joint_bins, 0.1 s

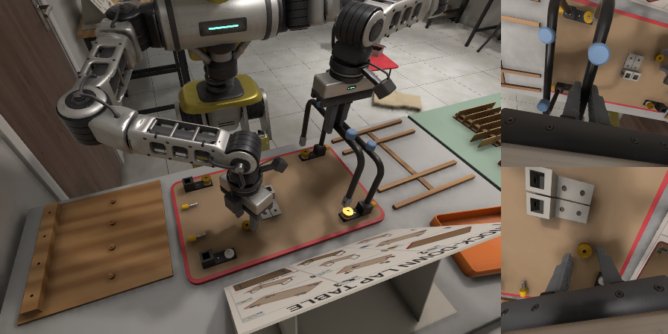R joints 81 19 -93 84 82 -83 -53, 468 -46 54, 0 0 -100, 87 48 0, 38. L joints 108 47 -96 113 -76 92 -112, 396 175 217, 0 0 -100, 6 -100 0, 13. Torso joints 376. Base. Camera 813 -124 591, -67 17 -72, 27 96 -2

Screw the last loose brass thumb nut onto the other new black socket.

127 128 127 127 127 129 128 88 128 128 128 128 128 128 128 0 128 128 128 128
